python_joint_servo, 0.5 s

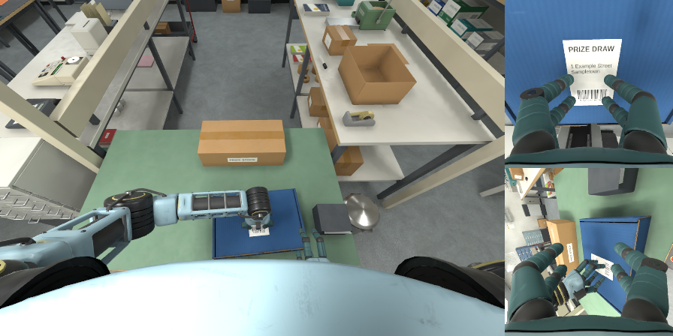R joints -27 56 -73 134 -67 -76 -82, 196 -163 208, 78 0 -62, -62 1 -78, 70, tips 18 -43 131, 19 43 131, -19 43 131, -19 -43 131. L joints 37 14 -90 91 -142 79 -4, 289 -17 91, -1 0 -100, 7 -100 0, 41, tips 19 29 131, 19 -29 131, -19 -28 131, -19 28 131. Torso joints 920. Base. Head 0 60. Camera 118 -1 803, 50 0 -87, 0 -100 0
right.servo_j([-0.478, 0.980, -1.271, 2.345, -1.167, -1.324, -1.426])
right.gripper.move(0.070)
right.move_thumb(0.018, -0.043, 0.131)
right.move_index(0.019, 0.043, 0.131)
right.move_middle(-0.019, 0.043, 0.131)
right.move_ring(-0.019, -0.043, 0.131)
left.servo_j([0.639, 0.241, -1.571, 1.582, -2.480, 1.383, -0.074])
left.gripper.move(0.041)
left.move_thumb(0.019, 0.029, 0.131)
left.move_index(0.019, -0.029, 0.131)
left.move_middle(-0.019, -0.028, 0.131)
left.move_ring(-0.019, 0.028, 0.131)
torso.move(0.920)
base.move(0.000, 0.000, 0.000)
head.move(0.000, 1.050)

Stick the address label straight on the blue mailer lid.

right.move_thumb(0.019, -0.043, 0.131)
left.servo_j([0.614, 0.216, -1.593, 1.587, -2.526, 1.399, -0.003])
left.move_middle(-0.019, -0.029, 0.131)
head.move(-0.002, 1.049)
